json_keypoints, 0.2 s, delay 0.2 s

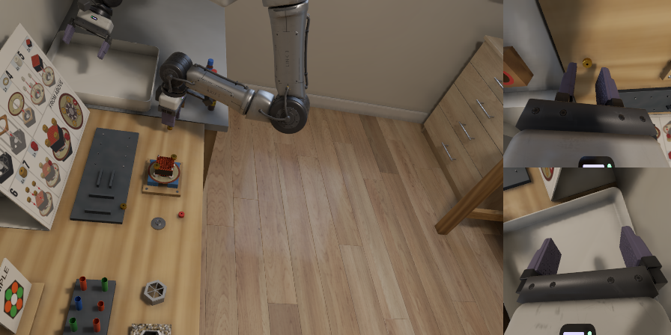R 145 -257 927, 72 12 -68, 33 -92 19, 94. L 144 71 848, 0 0 -100, 96 28 0, 32. Base. Camera 930 567 1657, -68 -18 -71, -47 85 23
{"right": {"points": [58.0, -271.5, 1009.1, 125.7, -204.9, 916.2, 163.7, -310.1, 938.4]}, "left": {"points": [144.4, 71.4, 967.9, 169.1, 78.4, 847.8, 118.8, 64.0, 848.0]}, "base": [0.0, 0.0, 0.000]}

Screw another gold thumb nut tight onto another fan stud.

{"right": {"points": [58.1, -271.4, 1008.9, 125.8, -204.7, 916.0, 163.8, -309.9, 938.2]}, "left": {"points": [143.2, 73.8, 942.7, 166.5, 80.0, 822.8, 121.2, 66.6, 822.6]}, "base": [-0.2, -0.1, 0.000]}
